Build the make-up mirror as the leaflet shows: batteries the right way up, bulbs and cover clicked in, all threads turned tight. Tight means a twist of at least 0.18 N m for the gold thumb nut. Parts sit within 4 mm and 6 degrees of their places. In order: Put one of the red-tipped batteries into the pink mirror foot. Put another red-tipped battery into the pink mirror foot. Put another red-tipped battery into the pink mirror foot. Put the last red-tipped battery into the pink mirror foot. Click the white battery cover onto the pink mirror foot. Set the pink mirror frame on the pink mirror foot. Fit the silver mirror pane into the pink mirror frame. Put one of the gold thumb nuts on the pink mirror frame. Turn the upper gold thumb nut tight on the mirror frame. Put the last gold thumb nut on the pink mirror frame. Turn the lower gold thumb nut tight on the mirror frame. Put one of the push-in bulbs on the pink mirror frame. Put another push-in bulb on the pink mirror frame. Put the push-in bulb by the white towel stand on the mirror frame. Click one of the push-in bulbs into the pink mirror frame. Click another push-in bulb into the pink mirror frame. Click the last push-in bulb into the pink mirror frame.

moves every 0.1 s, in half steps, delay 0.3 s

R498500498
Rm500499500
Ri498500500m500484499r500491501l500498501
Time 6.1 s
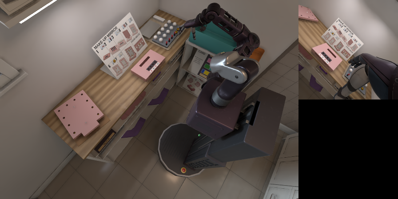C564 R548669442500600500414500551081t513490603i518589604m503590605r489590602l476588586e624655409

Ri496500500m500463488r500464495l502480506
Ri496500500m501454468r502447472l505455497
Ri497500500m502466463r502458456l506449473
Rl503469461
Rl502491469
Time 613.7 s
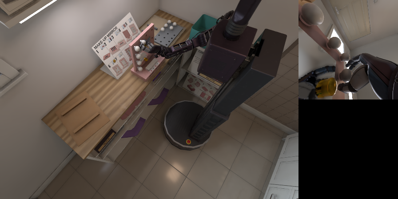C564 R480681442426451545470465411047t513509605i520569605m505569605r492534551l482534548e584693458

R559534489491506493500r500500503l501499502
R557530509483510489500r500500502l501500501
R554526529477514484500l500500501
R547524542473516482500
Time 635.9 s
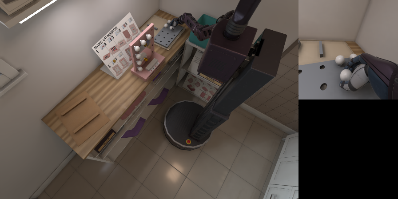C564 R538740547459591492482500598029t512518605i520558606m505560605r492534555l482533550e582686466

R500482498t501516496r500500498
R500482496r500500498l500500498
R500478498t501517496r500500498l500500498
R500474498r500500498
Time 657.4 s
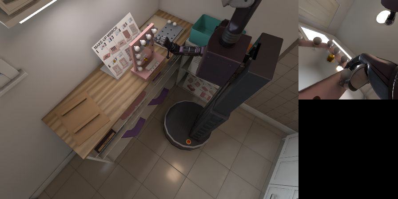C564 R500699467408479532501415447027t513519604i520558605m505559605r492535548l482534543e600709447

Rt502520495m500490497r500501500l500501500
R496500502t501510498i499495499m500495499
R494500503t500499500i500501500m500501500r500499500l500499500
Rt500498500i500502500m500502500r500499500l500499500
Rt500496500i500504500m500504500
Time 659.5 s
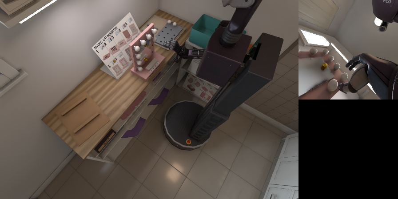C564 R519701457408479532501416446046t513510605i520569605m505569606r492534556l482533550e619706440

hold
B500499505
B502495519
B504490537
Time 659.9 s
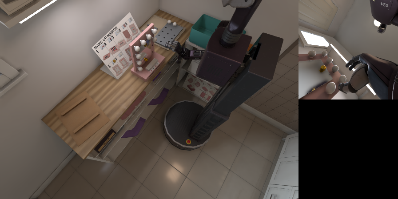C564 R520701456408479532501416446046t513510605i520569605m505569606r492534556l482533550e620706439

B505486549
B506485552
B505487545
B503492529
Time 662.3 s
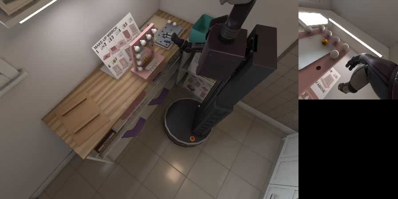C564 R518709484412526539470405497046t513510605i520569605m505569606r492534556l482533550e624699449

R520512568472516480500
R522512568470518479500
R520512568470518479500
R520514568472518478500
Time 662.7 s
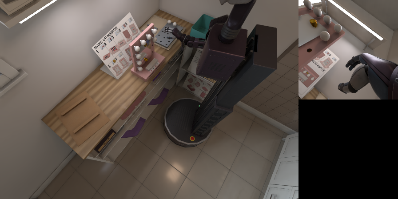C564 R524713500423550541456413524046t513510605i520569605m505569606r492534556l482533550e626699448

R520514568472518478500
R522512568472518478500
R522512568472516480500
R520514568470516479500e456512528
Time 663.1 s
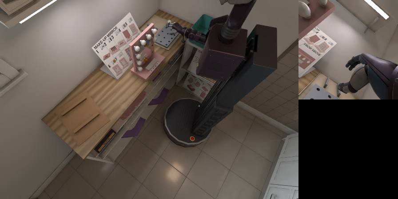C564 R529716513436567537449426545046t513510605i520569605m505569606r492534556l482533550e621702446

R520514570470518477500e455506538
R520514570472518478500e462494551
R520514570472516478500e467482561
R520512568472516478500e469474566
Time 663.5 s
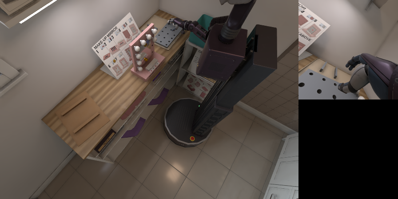C564 R534720528451583527446447565046t513510605i520569605m505569606r492534556l482533550e612705452

R520512570472516478500
R520514572472518478500
R520516570472518480500
R521522566474516480500
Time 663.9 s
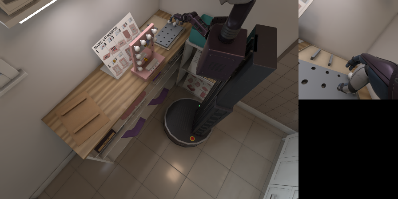C564 R540724545469595510449475582046t513510605i520569605m505569606r492534556l482533550e606699466

R519530560476514480500
R513536539483510487500
R507536517
R502524502
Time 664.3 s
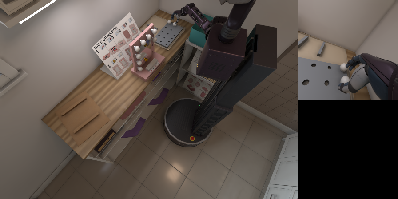C564 R544729557482598495456496590046t513510605i520569605m505569606r492534556l482533550e596689480

hold
hold
R498498498500500498500
hold
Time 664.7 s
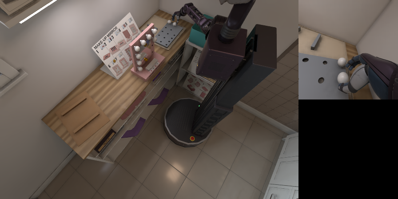C564 R546734559484598493457500591046t513510605i520569605m505569606r492534556l482533550e593688482

hold
hold
hold
R500498496
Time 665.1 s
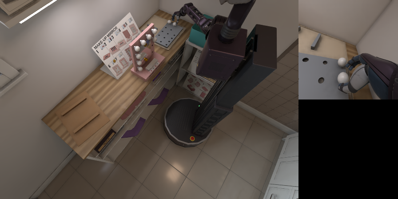C564 R545734559485599492457500591046t513510605i520569605m505569606r492534556l482533550e593688482

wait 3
R500512498
R500524500t500505500i500495500m500495500
R500528500
R500522498t500505500i500495500m500494500
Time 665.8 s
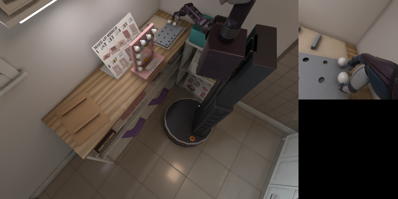C564 R546734559485599493457500591046t513510605i520569605m505569606r492534556l482533550e593688482

R500512496t500504500i500495500m500494500
Rt500504500i500495500m500494500
Rt499504500i500495500m500494500
Rt499501500i500495500m500499499
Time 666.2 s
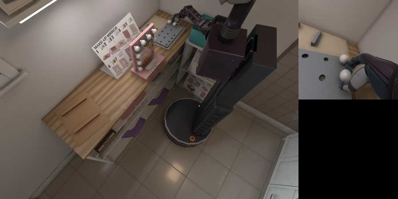C564 R546740559485599492457500590035t513515605i520563605m505563606r492534556l482533550e591689481

Ri499500500m500498499
Rt501509498i499497499m500495498r500500499l500500499
Rt502518496i499494498m500491497r500500497l500500498
Rt502522494i499490498m500489496
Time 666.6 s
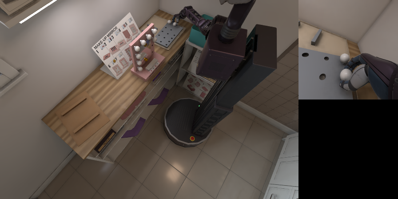C564 R546740559485599492457500591030t513516605i521558605m505559606r492534556l482533550e591689481

Rl501500498
R498492498m499488496r500500498l501500498
R498486498r500500498
R500482498i499490497r500500498l500500498
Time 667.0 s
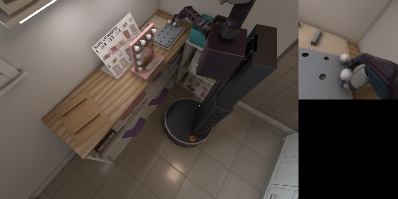C564 R546740559485599492457500591027t513519604i520558605m506558605r492534553l482533548e591689481

R500480498
R500476498t501521494r499500498l500500498
R500474498
R500482498
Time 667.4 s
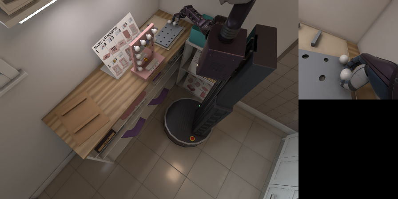C564 R546737559485599493457500591027t513518604i520557605m505558605r492534551l483533546e592689482

Rr500501498l500501499
hold
hold
R498476494502498502500
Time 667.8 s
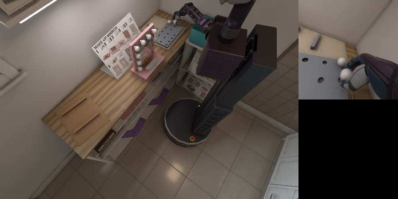C564 R546734559485599493457500591027t513518604i521557605m505558605r492534549l482533544e593688482

R495454486506496502500
R491452463516492505500
R485462441523486508500
R482476426529482508500
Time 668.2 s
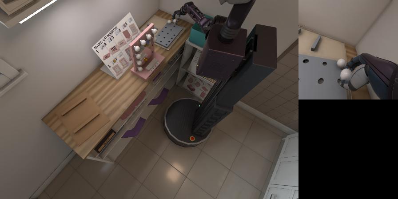C564 R545729558484599494456498590027t513518604i521557605m505558605r492534548l482534544e595688481

R480488424529480508500
R478496422531480511500
R480496424531480511500
R480496424531480509500
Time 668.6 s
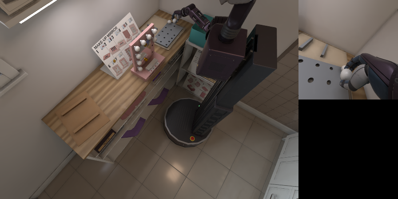C564 R542723545478597511447478582027t513518604i521557605m505558605r492534548l482534544e605696470

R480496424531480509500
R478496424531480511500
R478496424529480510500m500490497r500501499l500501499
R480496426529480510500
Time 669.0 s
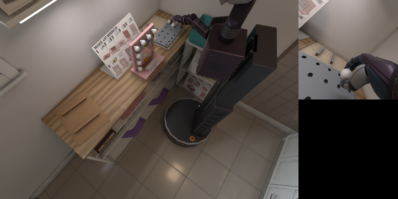C564 R537722530469590530438457566027t513518604i521557605m505558605r492534548l482534544e612703455

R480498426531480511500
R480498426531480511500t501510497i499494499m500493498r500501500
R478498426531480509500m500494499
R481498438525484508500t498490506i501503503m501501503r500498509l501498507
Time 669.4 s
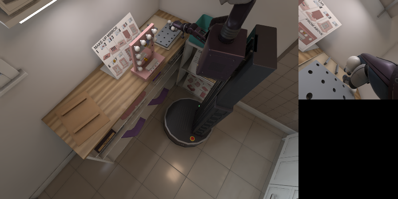C564 R533721515457579544434440545000t514537599i519549603m505548602r492535547l482535543e618705443

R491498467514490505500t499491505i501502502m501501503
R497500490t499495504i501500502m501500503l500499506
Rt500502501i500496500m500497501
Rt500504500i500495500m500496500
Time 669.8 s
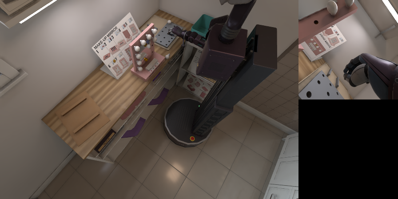C564 R529720503448568552434430526003t513532603i520550605m505546604r492533554l483533548e622705437

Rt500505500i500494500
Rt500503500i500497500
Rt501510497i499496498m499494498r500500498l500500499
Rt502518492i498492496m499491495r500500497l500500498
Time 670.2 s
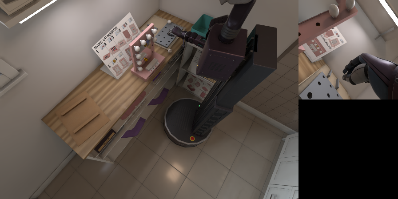C564 R529720503448568551434430526000t513534605i520545606m506543605r492533556l482533550e622704437

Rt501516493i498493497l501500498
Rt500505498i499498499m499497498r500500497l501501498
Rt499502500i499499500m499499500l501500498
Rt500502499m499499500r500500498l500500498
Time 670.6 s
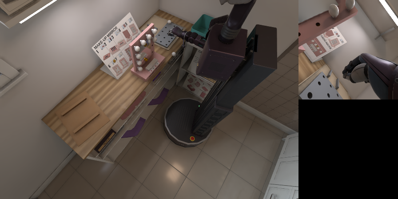C564 R529720503448568551434430526000t514538604i520543605m506541605r492533553l482533548e622704437

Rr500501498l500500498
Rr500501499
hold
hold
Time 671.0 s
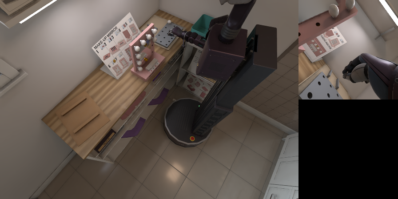C564 R529720503448568551434430526000t513537604i520544606m505542605r492534551l482533546e622704437

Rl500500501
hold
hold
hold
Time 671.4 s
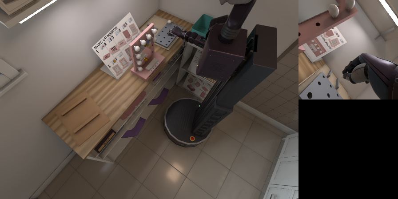C564 R529720503448568551434430526000t513537604i520544606m505542605r492534550l482534546e622704437

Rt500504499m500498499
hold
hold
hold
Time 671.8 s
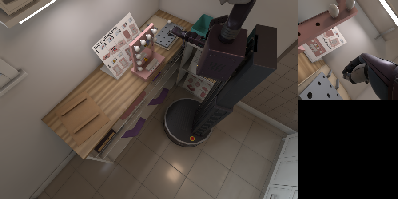C564 R529720503448568551434430526000t513537604i520544606m505541605r492534550l482534546e622704437

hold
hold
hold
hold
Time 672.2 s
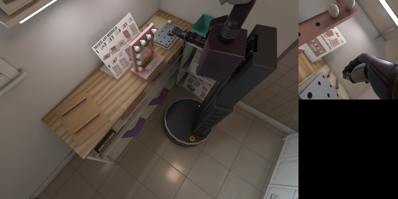C564 R529720503448568551434430526000t513537604i520544606m505541605r492534550l482534546e622704437

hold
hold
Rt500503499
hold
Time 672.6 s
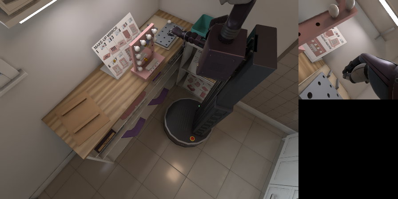C564 R529720503448568551434430526000t513537604i520544606m505541605r492534550l482534546e622704437

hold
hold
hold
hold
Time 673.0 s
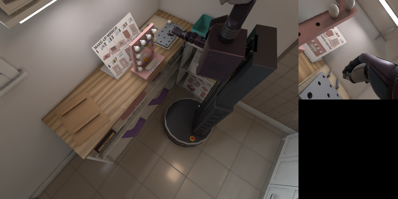C564 R529720503448568551434430526000t513537604i520544606m505541605r492534550l482534546e622704437

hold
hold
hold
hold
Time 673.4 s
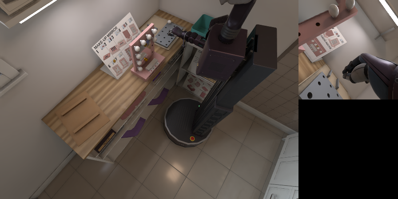C564 R529720503448568551434430526000t513537604i520544606m505541605r492534550l482534546e622704437

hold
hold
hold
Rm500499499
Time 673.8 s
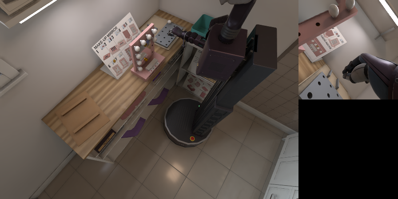C564 R529720503448568551434430526000t513537604i520544606m505541605r492534550l482534546e622704437

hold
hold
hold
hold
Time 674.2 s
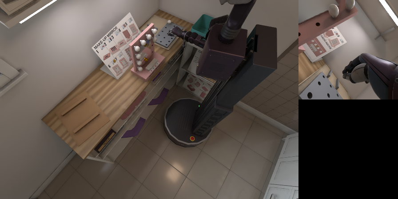C564 R529720503448568551434430526000t513537604i520544606m505542605r492534550l482534546e622704437

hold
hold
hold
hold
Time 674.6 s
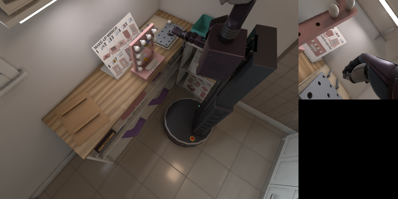C564 R529720503448568551434430526000t513537604i520544606m505542605r492534550l482534546e622704437

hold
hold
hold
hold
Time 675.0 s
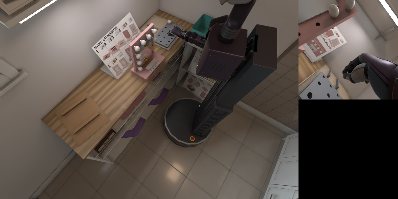C564 R529720503448568551434430526000t513537604i520544606m505542605r492534550l482534546e622704437

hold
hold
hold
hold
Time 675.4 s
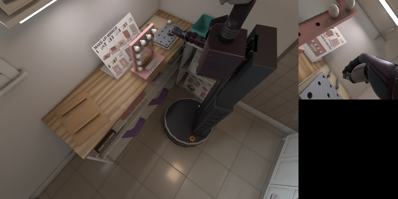C564 R529720503448568551434430526000t513537604i520544606m505542605r492534550l482534546e622704437

R509508485493496489500t500500499i500500499m500501500r500500501
R518516473486492479500t500489501i501510501m500511502r500500502l500500501
R525520468482488474500t499478501i501518501m501522501l500500502
R525522466480488472500t499475500i500519500m500524499r500500502l500500502
R525522464478488472500i499516499m500516499
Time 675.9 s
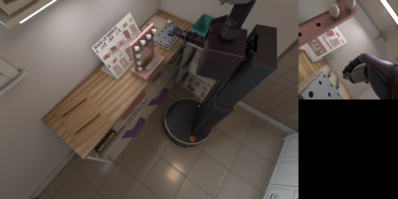C564 R531721501450573548430434527000t513536604i520544605m505543605r492534551l482534546e625702438

R525522464478488472500i499509499r500500502l500500501
R527524464478488470500t500497500l500500501
R525524466480488470500r500500502
R525524464480488472500l501499501
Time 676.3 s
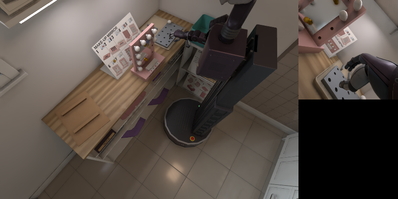C564 R537726494463587532416454528043t512512604i520566606m505568605r492534553l482533548e633695444

R525526464478486472500
R523526466478488472500
R523526466478488470500
R523524464478488470500
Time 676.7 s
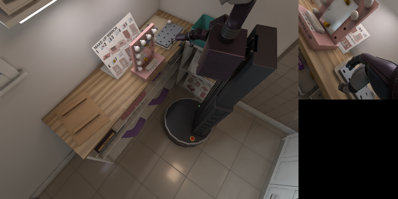C564 R544732486480597516406476526046t512510604i520569605m505569606r492534555l482533550e636688452

R525524464478488472500
R525526466478488472500
R523526466480488472500
R523526466480488470500
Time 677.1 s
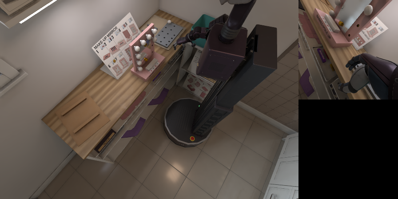C564 R550738478500600499402501519046t512510604i520569605m505569606r492534556l483533550e636682460

R525526464478488470500
R525528464478488472500
R523528466478488472500
R523528464478488472500
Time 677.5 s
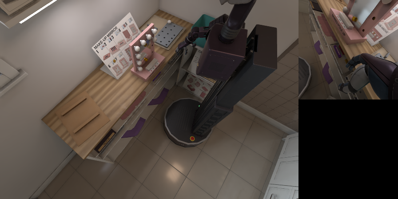C564 R556744470522596485403523509046t512510604i520569605m505569606r492534556l483533550e632679468

R523526464480488472500
R521522468482488474500
R516518475486492481500
R509510485491496489500e485500511
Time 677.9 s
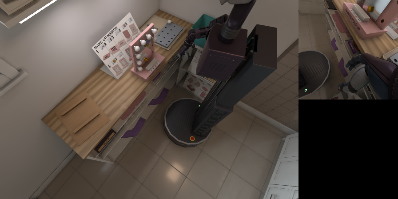C564 R563749462543586473410543495046t512510604i520569605m505569606r492534556l483533550e626679473

R502504494496498496500
R500500498
hold
R498498502502500500500
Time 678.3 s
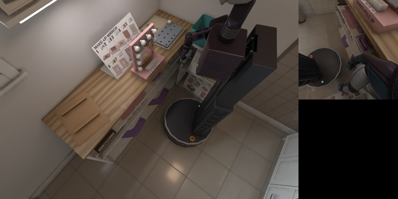C564 R566752458554578469416553486046t512510604i520569605m505569606r492534556l483533550e622680475

R492492519506502502500
R487484539510502505500
R481474563515504507500
R475468582519506510500
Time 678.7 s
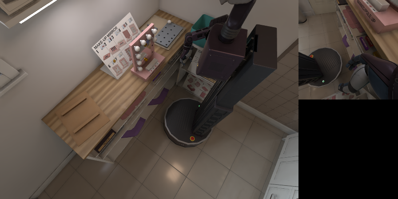C564 R566752459554578469416553486046t512510604i520569605m505569606r492534556l483533550e623679476

R473464588521506510500
R470462592523506512500
R472462592523506512500
R472464592523506512500
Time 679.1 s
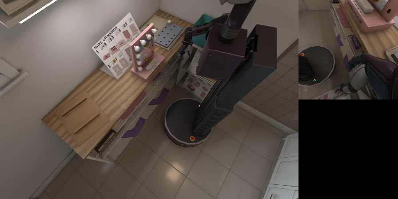C564 R562747474548584477413549495046t512510604i520569605m505569606r492534556l483533550e622673480

R470464592523506512500
R470464592523506510500
R472468592523506510500
R472472596523506512500
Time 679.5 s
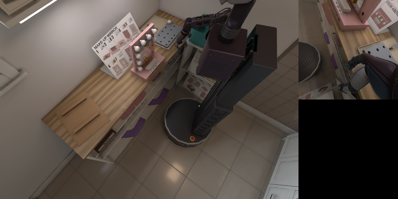C564 R555739494539591489409540507046t512510604i520569605m505569606r492534556l483533550e620669484

R472478594523504512500
R470480596525506512500
R470484596525506512500
R470488596525506512500
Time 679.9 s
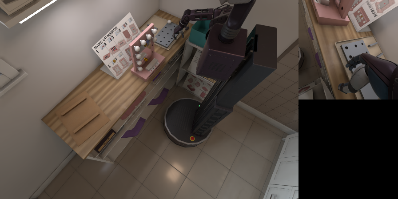C564 R549733515532595503406531517046t512510604i520569605m505569606r492534556l483533550e616667487

R470490598525506512500
R470490598525506512500
R470490596525506512500
R470492594525506512500
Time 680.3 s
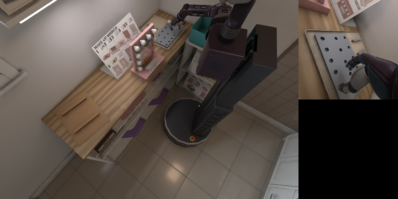C564 R543730536524595518405519525046t512510604i520569605m505569606r492534556l483533550e608668490

R471504588523506512500
R474516576521504510500
R482528543514502505500
R491532515508502503500
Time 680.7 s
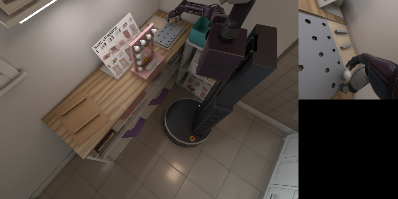C564 R537728558517593533405506532046t512510604i520569605m505569606r492534556l483533550e595673491

R496522500
hold
R500500496
hold
